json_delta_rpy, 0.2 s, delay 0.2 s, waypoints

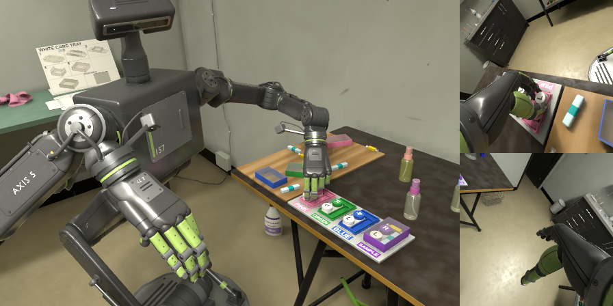R 381 -328 249, 0 0 -100, 100 0 0, 96, tips 15 -12 123, 21 106 124, 4 106 125, -13 107 122, -28 104 102. L 395 225 33, 0 0 -100, -38 92 0, 19, tips 22 -29 124, 23 -67 126, 5 -58 124, -10 -41 57, -21 -40 52. Base. Camera 709 -628 620, -51 74 -44, 84 53 -8

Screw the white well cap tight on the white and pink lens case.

{"right": {"position": {"x": -0.6, "y": 0.5, "z": 0.4}, "rotation": {"roll": 0.0, "pitch": -0.1, "yaw": 0.0}}, "left": {"position": {"x": -2.4, "y": -0.9, "z": -0.9}, "rotation": {"roll": 0.0, "pitch": 0.2, "yaw": -0.6}, "grip": 0.03, "thumb": {"thumb_x": -9.9, "thumb_y": -22.0, "thumb_z": -8.0}, "index": {"index_x": -1.3, "index_y": 17.0, "index_z": -5.6}, "middle": {"middle_x": 0.4, "middle_y": 3.0, "middle_z": -1.2}, "ring": {"ring_x": 0.0, "ring_y": -0.4, "ring_z": -0.8}, "little": {"little_x": 0.2, "little_y": -0.4, "little_z": -0.7}}, "base": {"forward": 0.3, "left": 0.0, "turn_left": 0.0}}
